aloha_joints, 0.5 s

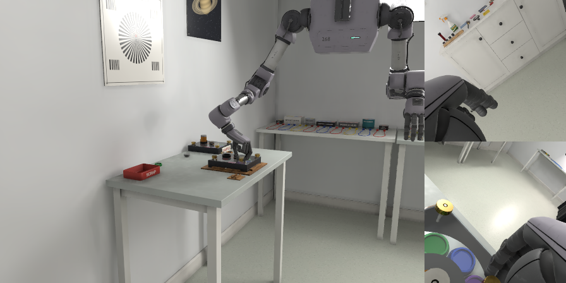R joints -3 29 80 64 -91 -110, 300 -379 59, -1 0 -100, -21 98 0, 16, tips 15 31 125, 22 61 126, 5 62 126, -11 40 62, -27 37 56. L joints -30 4 133 2 -66 3, 310 280 215, 0 0 -100, -100 0 0, 96, tips 15 12 123, 26 -105 124, 5 -107 125, -16 -106 122, -40 -102 103. Torso joints 677. Base. Camera 1770 181 434, -88 -43 -19, -43 90 0
[-0.520, 0.062, 2.324, 0.027, -1.157, 0.046, 1.00, 0.015, 0.012, 0.123, 0.026, -0.105, 0.124, 0.005, -0.107, 0.125, -0.016, -0.106, 0.122, -0.040, -0.102, 0.103, -0.054, 0.502, 1.404, 1.125, -1.588, -1.923, 0.17, 0.015, 0.031, 0.125, 0.022, 0.061, 0.126, 0.005, 0.062, 0.126, -0.011, 0.040, 0.062, -0.027, 0.037, 0.056, 0.677, 0.000, 0.000, 0.000]

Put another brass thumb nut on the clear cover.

[-0.522, 0.061, 2.324, 0.027, -1.157, 0.045, 1.00, 0.015, 0.012, 0.123, 0.026, -0.105, 0.124, 0.005, -0.107, 0.125, -0.016, -0.106, 0.122, -0.040, -0.102, 0.103, 0.023, 0.469, 1.424, 1.093, -1.640, -1.834, 0.01, 0.016, 0.042, 0.122, 0.022, 0.056, 0.125, 0.005, 0.056, 0.124, -0.011, 0.041, 0.058, -0.027, 0.038, 0.053, 0.677, 0.000, 0.000, 0.000]
